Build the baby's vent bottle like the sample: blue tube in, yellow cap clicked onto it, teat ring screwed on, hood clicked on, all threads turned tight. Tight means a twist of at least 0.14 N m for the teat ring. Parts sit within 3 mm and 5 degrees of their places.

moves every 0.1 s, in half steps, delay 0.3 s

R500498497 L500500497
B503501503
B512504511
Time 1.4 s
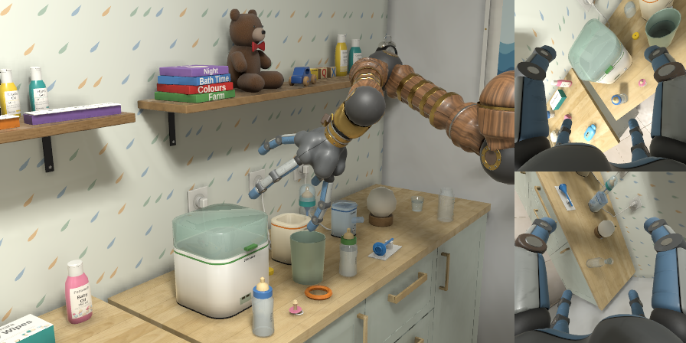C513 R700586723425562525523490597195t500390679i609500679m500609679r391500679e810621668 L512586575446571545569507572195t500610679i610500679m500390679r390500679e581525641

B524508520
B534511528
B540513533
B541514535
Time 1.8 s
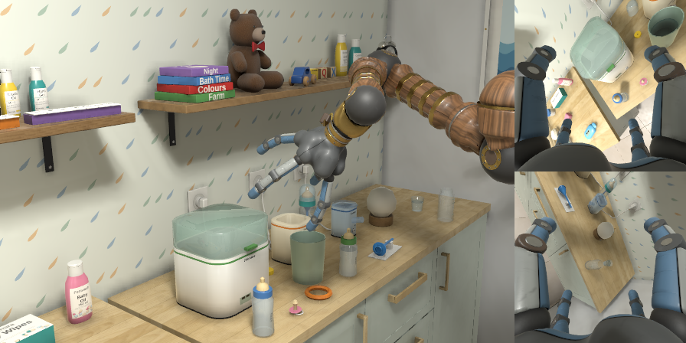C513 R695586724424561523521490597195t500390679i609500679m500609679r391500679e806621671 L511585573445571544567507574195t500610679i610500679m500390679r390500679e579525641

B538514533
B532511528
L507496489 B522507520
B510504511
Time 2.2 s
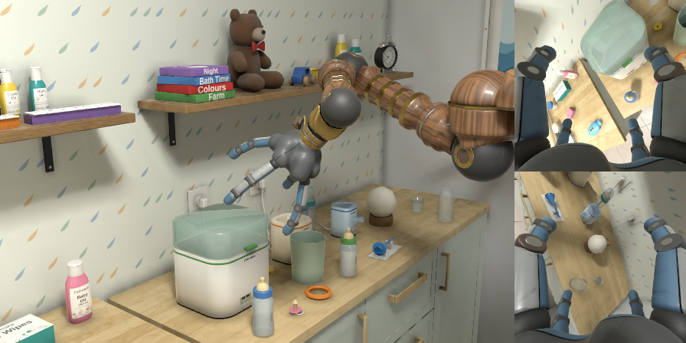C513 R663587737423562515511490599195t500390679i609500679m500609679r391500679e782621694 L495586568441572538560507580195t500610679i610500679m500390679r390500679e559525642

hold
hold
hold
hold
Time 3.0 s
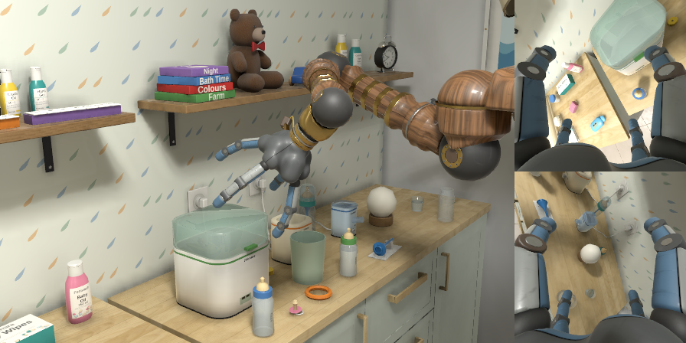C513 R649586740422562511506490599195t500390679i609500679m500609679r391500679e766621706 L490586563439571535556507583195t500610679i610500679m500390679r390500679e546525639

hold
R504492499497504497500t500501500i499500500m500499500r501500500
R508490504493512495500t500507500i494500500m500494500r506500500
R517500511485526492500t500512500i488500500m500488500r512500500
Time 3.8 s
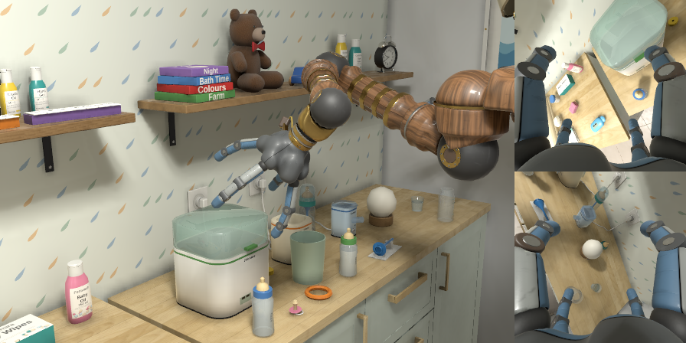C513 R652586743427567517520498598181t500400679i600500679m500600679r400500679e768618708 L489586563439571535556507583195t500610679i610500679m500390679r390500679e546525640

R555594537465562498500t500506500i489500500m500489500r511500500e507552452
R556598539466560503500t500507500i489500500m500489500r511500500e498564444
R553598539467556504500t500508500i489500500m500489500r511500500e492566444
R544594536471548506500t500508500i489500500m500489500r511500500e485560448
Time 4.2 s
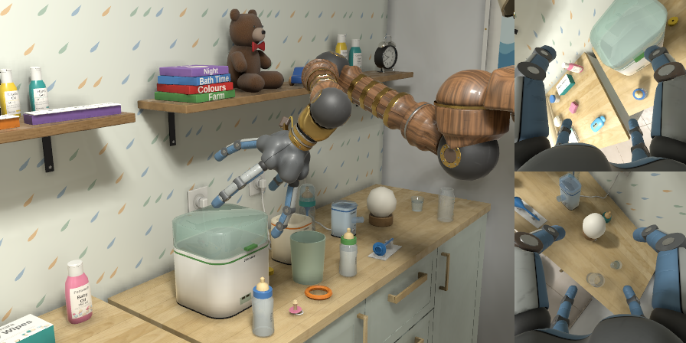C513 R663604751441576527560519578160t500408679i587500679m500587679r413500679e771622701 L489586563439571535556507583195t500610679i610500679m500390679r390500679e546525640

R533586533477538507500t500509500i489500500m500489500r511500500e481554456
R521564522483524504500t500509500i489500500m500489500r511500500e483538470
R509540511491512502500t500509500i489500500m500489500r511500500e487520485
R503516503497506500500t500509500i495500500m500495500r505500500
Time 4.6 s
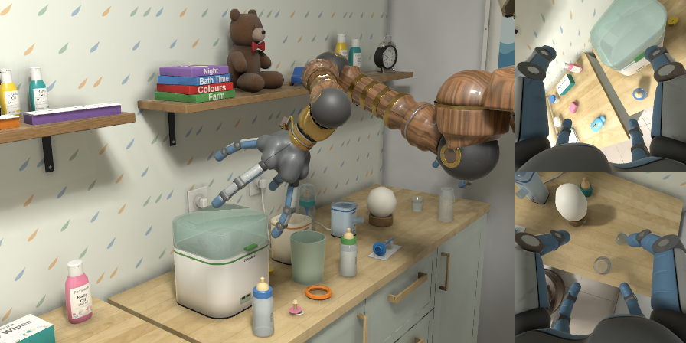C513 R674625760448580530583538542137t500418679i574500679m500574679r426500679e770636688 L489586563439571535556507583195t500610679i610500679m500390679r390500679e546525640

Rt500510500i496500500m500496500r504500500
R499498496502500499500t500506500i499500500m500499500r501500500
Rt500506499i487500498m500487498r513500498
Rt500502500i499500500m500499500r501500500
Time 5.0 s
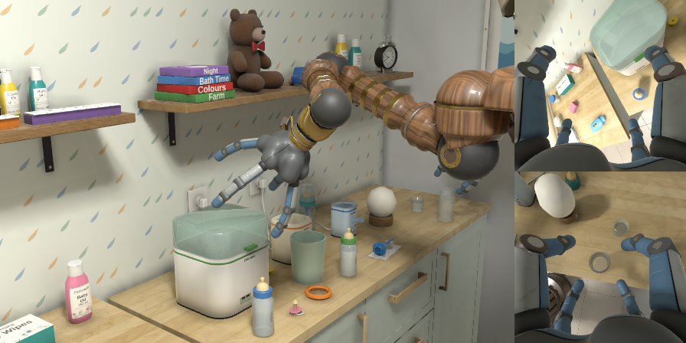C513 R676633762449581529585542531115t500429679i564500679m500564679r436500679e767642683 L489586563439571535556507583195t500610679i610500679m500390679r390500679e546525640

R499498498t500506499i494500499m500494499r506500499
R497506500t500503500i505500500m500505500r495500500
R496518501
R493538501
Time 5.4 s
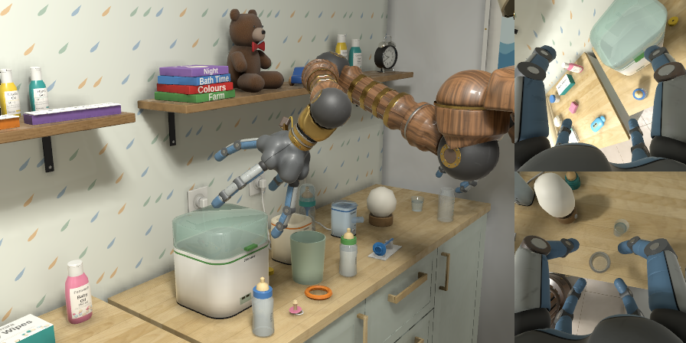C513 R676634762449581530585542532102t500436679i558500679m500558679r442500679e767642683 L489586563439571535556507583195t500610679i610500679m500390679r390500679e546525640

R488552502t500502500i497500500m500497500r503500500
R488558502t500505500e482528473
R491556502e485524473
R493550501t500505500i496500500m500496500r504500500e484524474
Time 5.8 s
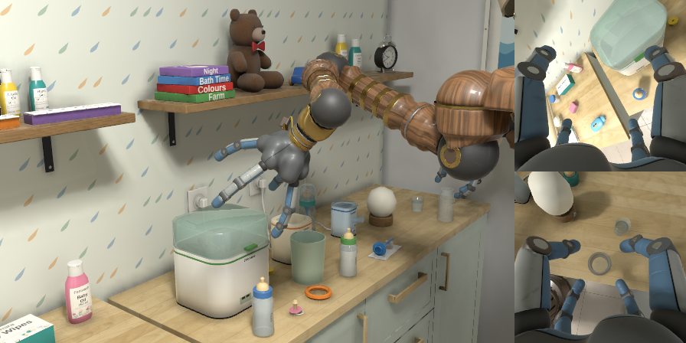C513 R674640763449581530585542532103t500439679i561500678m500561678r439500678e765645681 L489586563439571535556507583195t500610679i610500679m500390679r390500679e546525640

R493540501t500505500i496500500m500496500r504500500
R496528498t500505500i496500500m500496500r504500500
R499516498t500505500i496500500m500496500r504500500
Rt500505500i496500500m500496500r504500500
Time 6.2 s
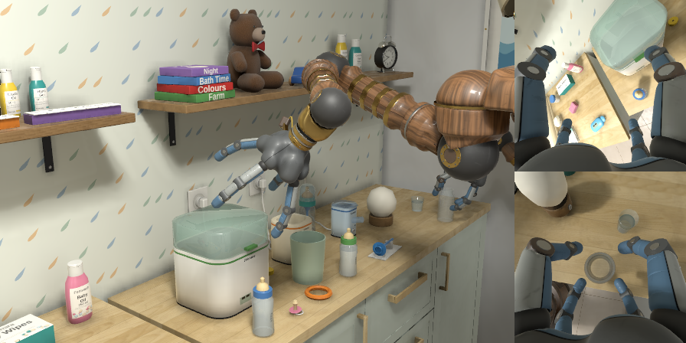C513 R672652764449581529585542532092t500444679i556500678m500556678r444500678e761651674 L489586563439571535556507583195t500610679i610500679m500390679r390500679e546525640

Rt500505500i496500500m500496500r504500500
Rt500505500i496500500m500496500r504500500
Rt500505500i496500500m500496500r504500500
Rt500505500i496500500m500496500r504500500
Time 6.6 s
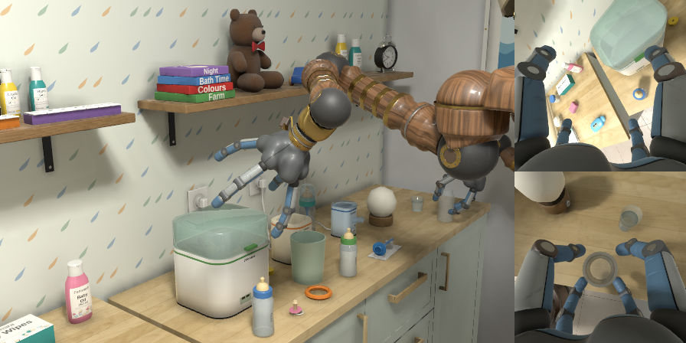C513 R672655764449581530585542532081t500451679i551500678m500551678r449500678e759654672 L489586563439571535556507583195t500610679i610500679m500390679r390500679e546525640

Rt500504500i496500500m500496500r504500500
Rt500504500i496500500m500496500r504500500
Rt500504500i496500500m500496500r504500500
Rt500504500i496500500m500496500r504500500
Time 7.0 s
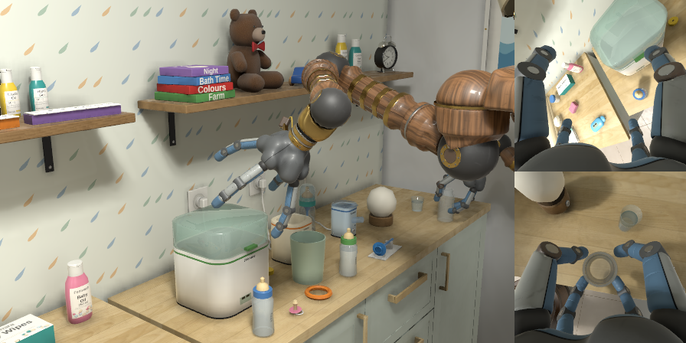C513 R672655764449581530585541532070t500457679i547500678m500547678r453500678e759654672 L489586563439571535556507583195t500610679i610500679m500390679r390500679e546525640

Rt500499500i496500500m500496500r504500500
R500498497t500499500i496500501m500501501r499500501
Ri496500501m500501500
Ri496500500
Ri494500500r499500500
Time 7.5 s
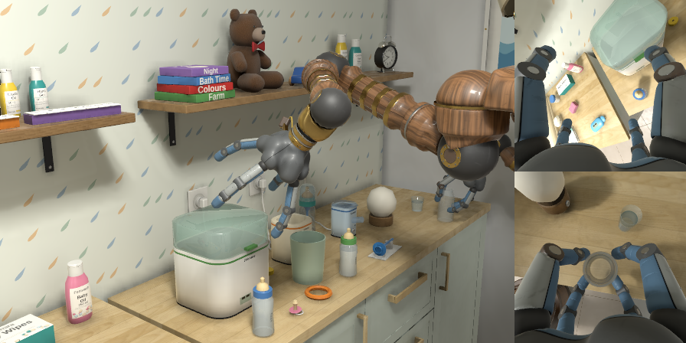C513 R672655764450581530585541532064t500460679i541500678m500543679r458500679e760654672 L489586563439571535556507583195t500610679i610500679m500390679r390500679e546525640

R500498497t500506498i492500497m500491497r509500497
Rt500512495i484500493m500483494r518500493
R498494494t500516493i478500489m500477491r524500490
R492486491t500514494
R479474481500498500500i480499491m499479492r523500491
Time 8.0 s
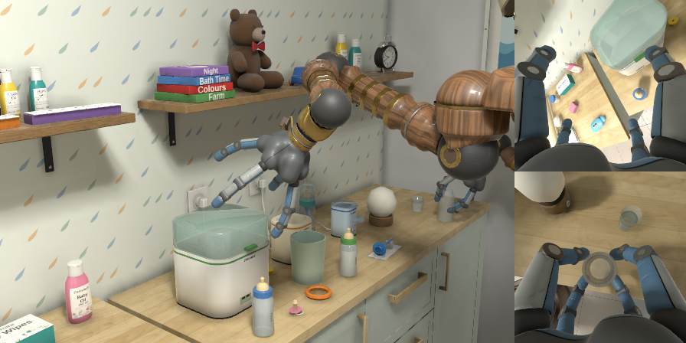C513 R672655764449581530585541532063t500460679i537500679m500543678r457500679e759654672 L489586563439571535556507583195t500610679i610500679m500390679r390500679e546525640

R460462468500494500500i481499492e498488528
R440458451500492500500e490488535
R420458436500492500500r523501491e480492538
R408464428500490500500e469494541
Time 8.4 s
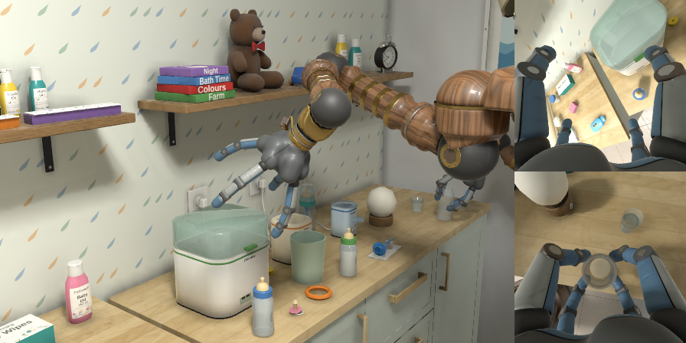C513 R670653762449581529585542532058t500463677i535501678m501540678r458500678e759653673 L489586563439571535556507583195t500610679i610500679m500390679r390500679e546525640

R403470425500490500500e462494545
R402474423500490500500e455494549
R402476423500490500500e449494551
R403478425500490500500e444494552
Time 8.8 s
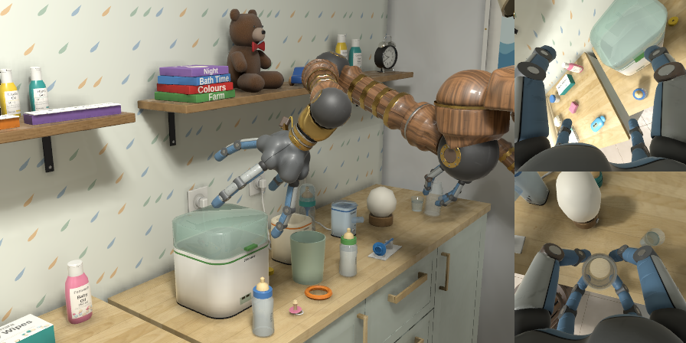C513 R653644750448581526583541538058t500463677i535500678m501540678r458500678e755651682 L489586563439571535556507583195t500610679i610500679m500390679r390500679e546525640

R404482424500490503500e438490550
R402486423500488503500e432490547
R402488423500488503500e425490542
R402494423500488503500e420492536
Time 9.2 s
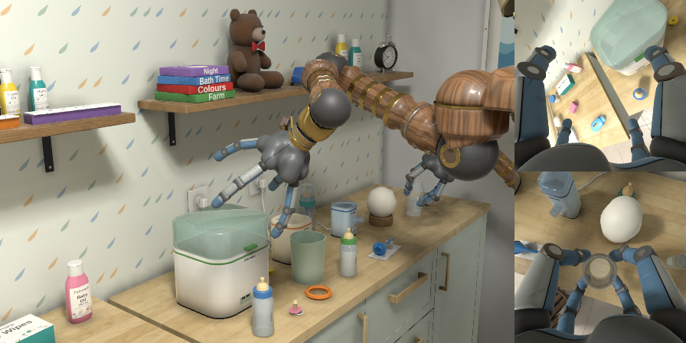C513 R631639734447582523581540543058t500463677i535500678m501540678r458500678e744649693 L489586563439571535556507583195t500610679i610500679m500390679r390500679e546525640

R401500426500488503500e418494530
R399508430500488503500e417494526
R396514436501488502500e416492521
R395522444500490500500e413490518
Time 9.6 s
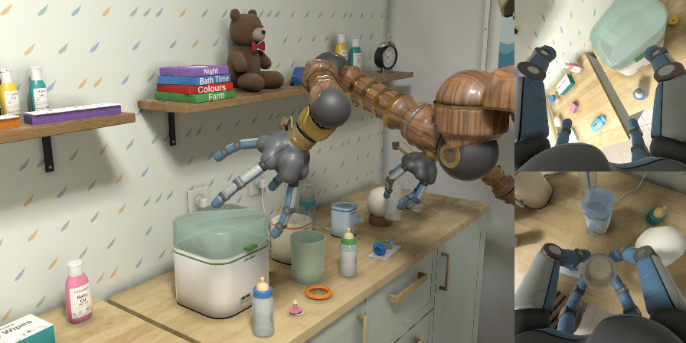C513 R609637717445581518576541550058t500463677i535500678m501540678r458500678e728647703 L489586563439571535556507583195t500610679i610500679m500390679r390500679e546525640

R393528451499490498500t500511496i482499492m499479491e411486515
R398534460500492497500e417488510
R409540470500494497500e426490502
R429538478499494498500e446494498
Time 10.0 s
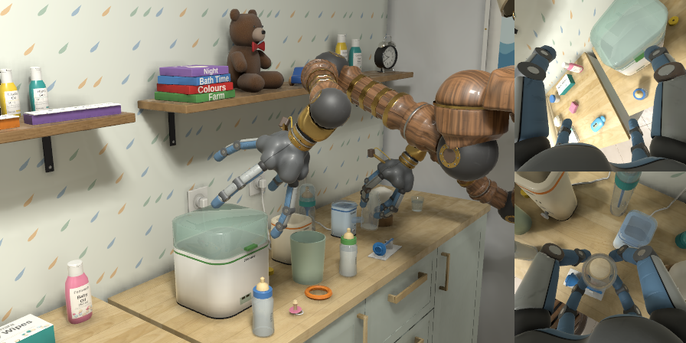C513 R586641703444582513572541556058t500463677i535500678m501540678r458500678e708644709 L489586563439571535556507583195t500610679i610500679m500390679r390500679e546525640

R456528488499496498500e468498496
R481516495e486500496
R496506501
hold
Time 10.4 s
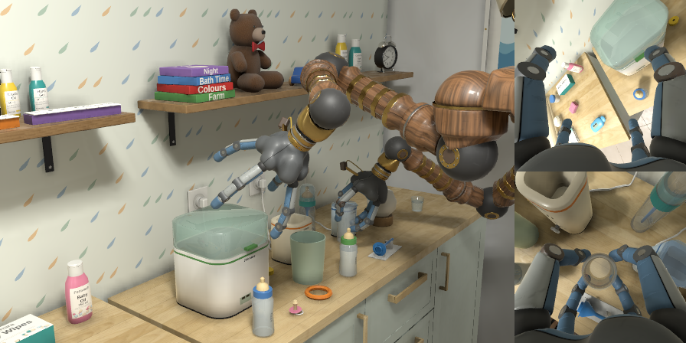C513 R565649696446584509571539559058t500463677i535500678m501540678r458500678e691641711 L489586563439571535556507583195t500610679i610500679m500390679r390500679e546525640

Rm498479491r523502490
hold
hold
hold
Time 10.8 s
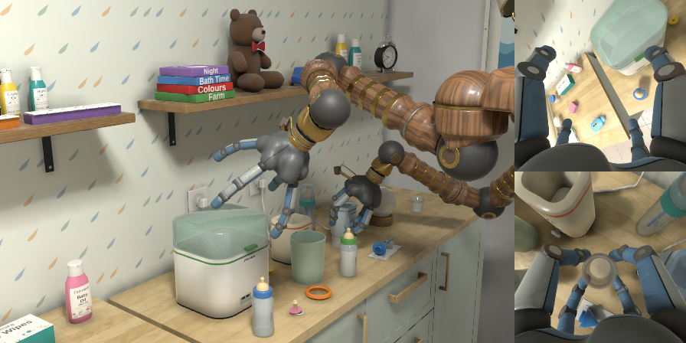C513 R562651695446584509570539560058t500463677i535500678m501540678r458500678e689641710 L489586562439571535556507583195t500610679i610500679m500390679r390500679e545525639

R504498502
hold
hold
hold
R504502499500500497500
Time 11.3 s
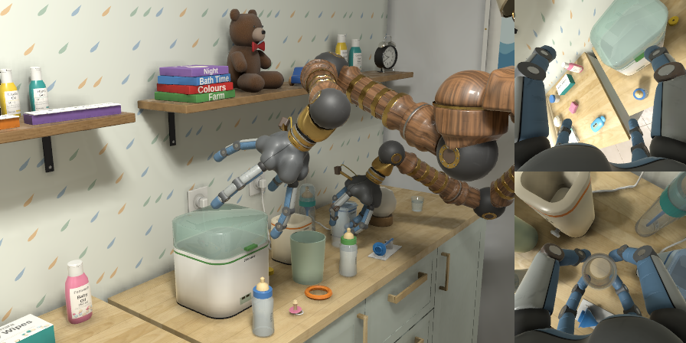C513 R562651696446584509570539560058t500463677i535500678m501540678r458500678e690641710 L489586562439571535556507583195t500610679i610500679m500390679r390500679e545525639

R504504499499500496500i483499493r524502490
R503506500498500494500
R504508502496500493500
R504506502496500493500
R503504500498500494500t500509497i487499495m498484493r518501493
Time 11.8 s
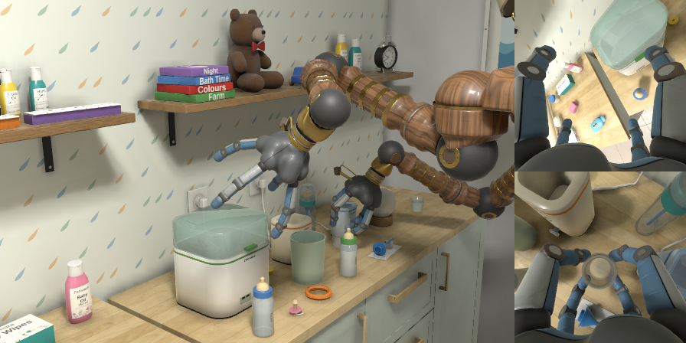C513 R563652695448585509571538560058t500463677i535500678m501540678r458500678e689641710 L489586562439571535556507583195t500610679i610500679m500390679r390500679e545525639

R503502500t500503499i495500498m499494498r506501498
Rt500499500i501500500m500501500r499500500
Rt500499500i501500500m500501500r499500500
Rt500498500i501500500m500501500r499500500
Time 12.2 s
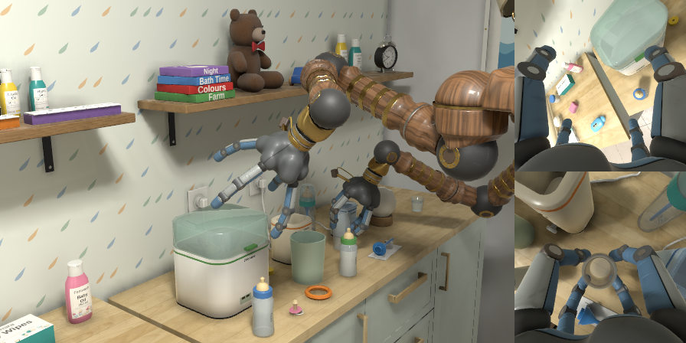C513 R563654696452588507573535559058t500463678i535500678m501540678r458500678e687640711 L489586563439571535556507583195t500610679i610500679m500390679r390500679e545525639

Rt500498500i502500500m500502500r498500500
Rt500494500i507500500m500506500r495500500
Rt500488500i515500500m500512500r489500500
Rt500489500i514500500m499510500r491500500
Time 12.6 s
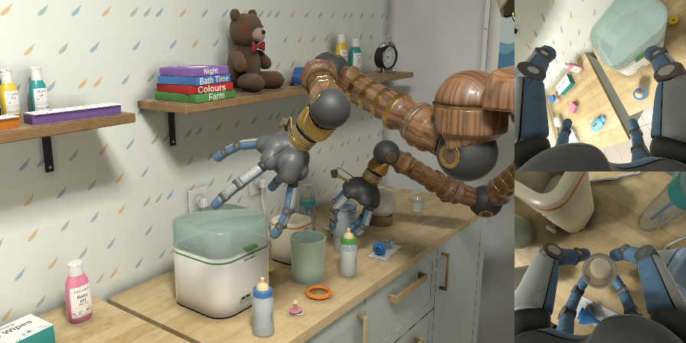C513 R563654696452588507573535559062t500461678i537500678m501542678r456500679e687640711 L489586562439571535556507583195t500610679i610500679m500390679r390500679e545525639

Rt500492501i510500501r495500500
hold
hold
hold
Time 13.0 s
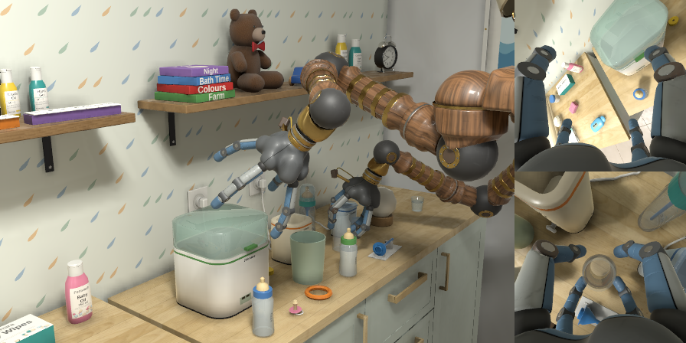C513 R563654696452588507573535559083t500450678i549500678m501552678r448500679e687640711 L489586563439571535556507583195t500610679i610500679m500390679r390500679e545525639

hold
R503494500 Lt500494500i494500500m500506500r506500500
R504488499 Lt500489500i489500500m500511500r511500500
R504482499 Lt500489500i488500500m500512500r512500500
R504474499 Lt500491500i489500500m500511500r511500500
R506468498e490480516 Lt500494500i489500500m500511500r511500500
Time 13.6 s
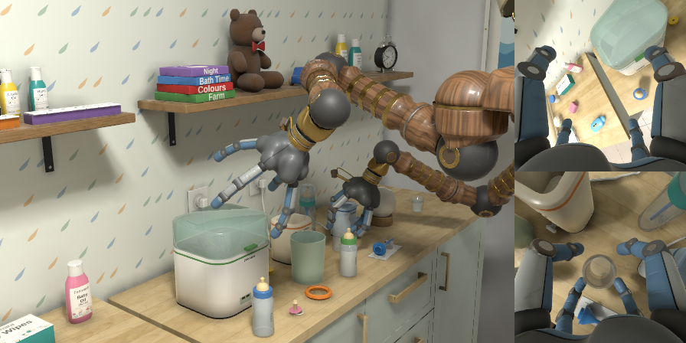C513 R563654696452588507573535559088t500446679i553500679m500554678r446500679e687640711 L489586563439571535556507583195t500608679i608500679m500392679r392500679e545525639

R507462496 Lt500495500i489500500m500511500r511500500
R510452499 Lt500495500i489500500m500511500r511500500
R514440498t500503500i497500500m500498501r503500500 Lt500493500i489500500m500511500r511500500
R520432493504496499500t500509500i491500500m500493501r508500500e485460526 Lt500492500i489500500m500511500r511500500
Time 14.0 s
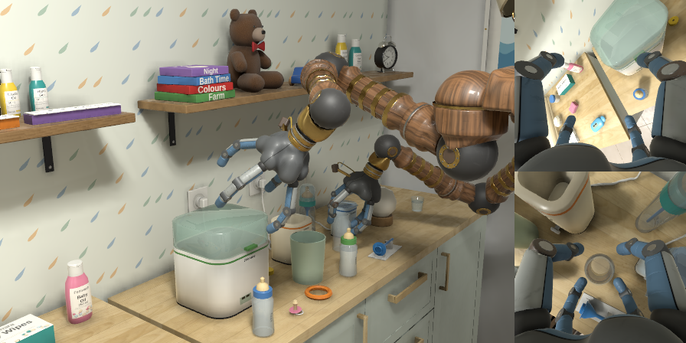C513 R564649696452588507573535559088t500446679i553500679m500554678r446500679e686637713 L489586562439571535556507583169t500595679i593500679m500407679r407500679e545525639

R525430489512488498500t500512500i487500500m500489500r512500500e485450531 Lt500491500i488500500m500512500r512500500
R537446479522474495500t500513500i487500500m500487500r512500500e496454532 Lt500491500i488500500m500512500r512500500
R550472469532460491500t500506500i494500500m500488500r510500500e509458532 Lt500491500i488500500m500512500r512500500
R559504461542446485500t500505500i495500500m500495500r505500500e520462530 Lt500491500i488500500m500512500r512500500
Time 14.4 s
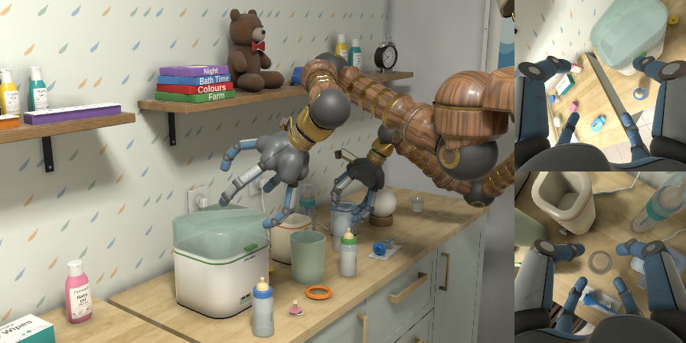C513 R567637695452588507572534560083t500450679i550500679m500552679r449500679e683631717 L489586563439571535556507583147t500587679i580500679m500420679r420500679e545525639

R566532455549436480500t500502499i497500499r501500499e527462529 Lt500491500i488500500m500512500r512500500
R571552454549434477500t500506498i491500497m500494497r506500497e529462528 Lt500491500i488500500m500512500r512500500
R569562455546436474500t500501500i499500500m500498500r502500500e520454530 Lt500488500i488500500m500512500r512500500
R562562461538444476500e515432537 Lt500488500i487500500m500513500r513500500
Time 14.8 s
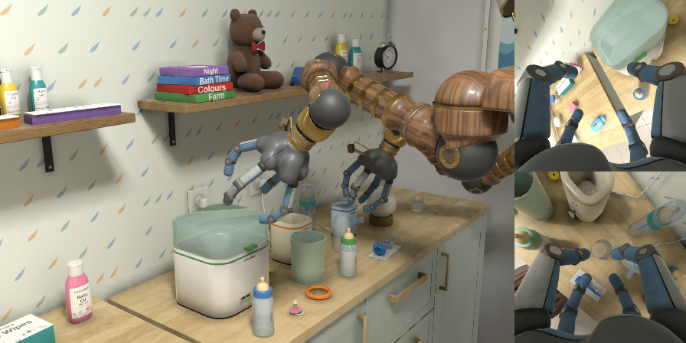C513 R576630689455588515553513584058t500461679i539500679m500539679r461500679e685622724 L489586563439571535556507583121t500576679i565500679m500435679r435500679e545525639

R552560469527456480500e510432533 Lt500488500i487500500m500513500r513500500
R537548482517472486500e510464518 Lt500487500i487500500m500513500r513500500
R521532490509484492500e507492505 Lt500487500i488500500m500512500r512500500
R509514495e503498500 Lt500487500i494500500m500506500r506500500
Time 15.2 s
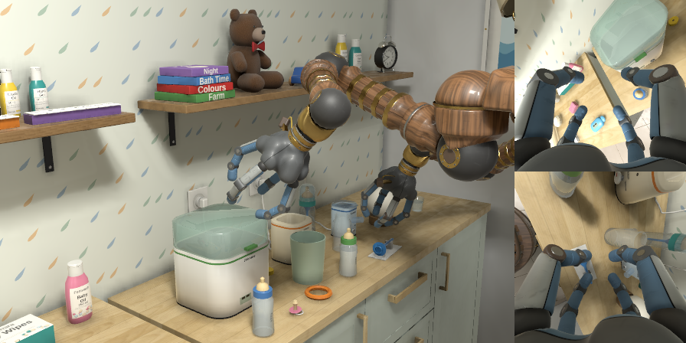C513 R591643680460588526507475596053t500464679i535500679m500537679r464500678e690610731 L489586562439571535556507583093t500562679i551500679m500449679r449500679e545525639

R503504497 Lt500487500i495500500m500505500r505500500
Lt500497499i495500498m500505498r505500498
Lt500490495i481500492m500519492r519500492
Lt500495500i499500500m500501500r501500500
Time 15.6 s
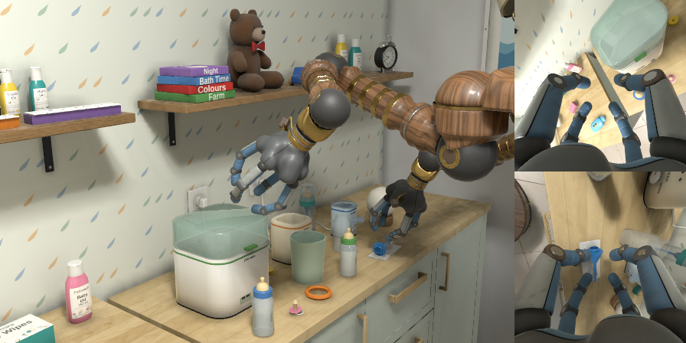C513 R596651677462588529491466593054t500464679i537500679m500537679r463500679e691606733 L489586563439571535556507583064t500546679i537500679m500463679r463500679e545525640

Lt500492498i492500497m500508497r508500497
L504498499t500486495i485500492m500515492r515500492
L506496498t500501501i507500502m500493502r493500502
Li512500505m500488505r488500505
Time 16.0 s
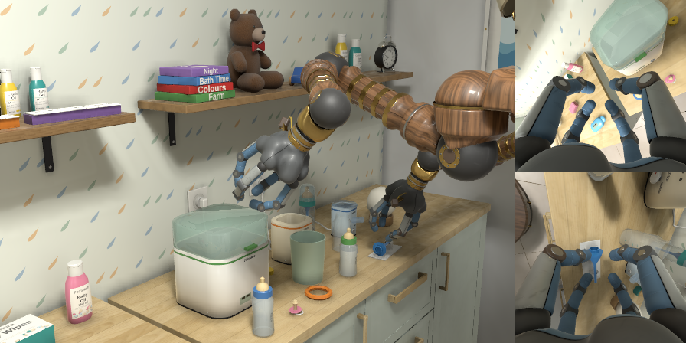C513 R596651677462588528491466594054t500464679i537500679m500537679r463500679e691606733 L489586563439571535556507583041t500535677i526500675m500474675r474500675e545525640

hold
hold
R501506502
R498514504
